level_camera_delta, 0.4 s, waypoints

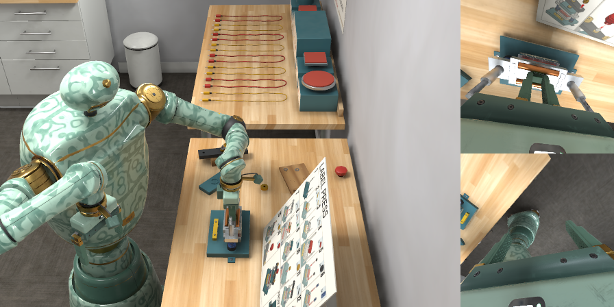R -345 1004 954, 0 100 0, -55 0 -84, 110. L -28 1250 1308, 1 100 0, -5 0 -100, 19. Base. Camera 2147, -2 61 79, 100 3 0

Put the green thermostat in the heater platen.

R500500500 L500500500499500500519 B500500501
